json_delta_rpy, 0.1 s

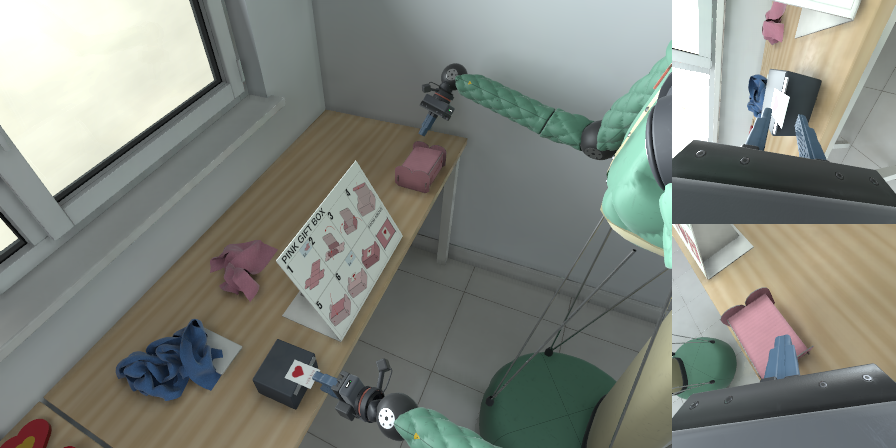R 772 -350 899, 20 61 -76, 95 -31 0, 0. L 530 564 836, 94 3 -34, -34 -7 -94, 34. Base. Camera 156 858 1802, 48 -53 -70, -80 -59 -10

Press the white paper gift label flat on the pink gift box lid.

{"left": {"position": {"x": 6.7, "y": 0.6, "z": -0.6}}}
